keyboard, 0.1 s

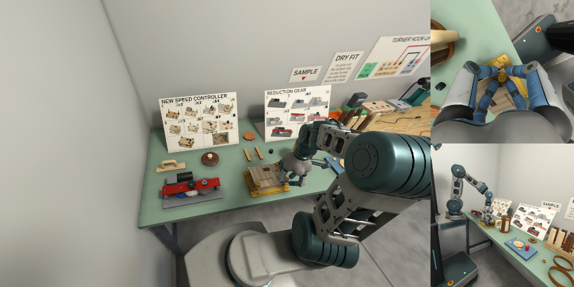R 323 619 389, 0 100 0, -90 0 -43, 29, tips 0 -24 157, 24 0 157, 0 24 157, -24 0 157. Base. Camera 699, 0 71 70, 100 0 0

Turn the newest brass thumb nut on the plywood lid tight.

> x8
